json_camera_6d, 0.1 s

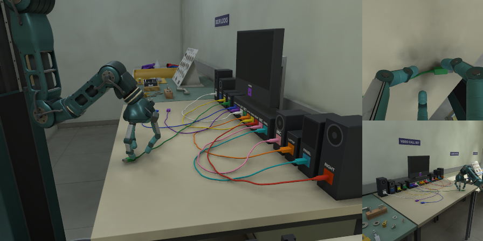R -123 89 819, 0 97 26, -100 3 -9, 60, tips 0 -18 152, 40 23 153, -43 25 153. Base. Camera 1210, -3 -95 -30
{"arm": {"position": [-0.123, 0.089, 0.819], "rotation": [0.090, 0.254, -0.963, -0.996, 0.027, -0.086], "gripper": 0.060, "thumb": [0.000, -0.018, 0.152], "index": [0.040, 0.023, 0.153], "middle": [-0.043, 0.025, 0.153]}, "base": [0.000, 0.000, 0.000]}

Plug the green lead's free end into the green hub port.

{"arm": {"position": [-0.135, 0.092, 0.811], "rotation": [0.047, 0.219, -0.975, -0.999, -0.007, -0.049], "gripper": 0.060, "thumb": [0.000, -0.018, 0.152], "index": [0.041, 0.023, 0.153], "middle": [-0.044, 0.025, 0.153]}, "base": [0.000, 0.000, 0.000]}
